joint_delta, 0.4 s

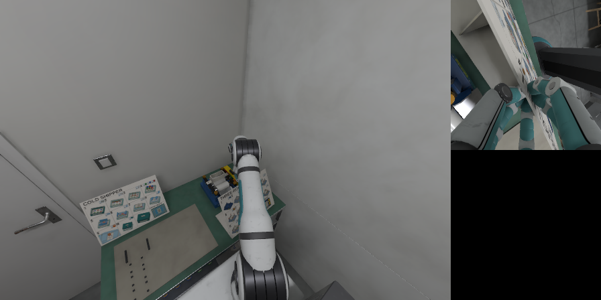R joints 31 58 71 -15 78 -132, 504 -340 252, -49 0 -87, -26 95 15, 5, tips 0 -7 147, 13 -3 145, 10 11 145, -4 9 147, -8 -1 149. Torso joints 874. Base. Camera 16 136 1035, 67 -44 -60, -55 -83 0

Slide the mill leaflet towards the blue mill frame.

R500502495501503499527t500480500i514494501m507512501r487515500l482492498 B500500500
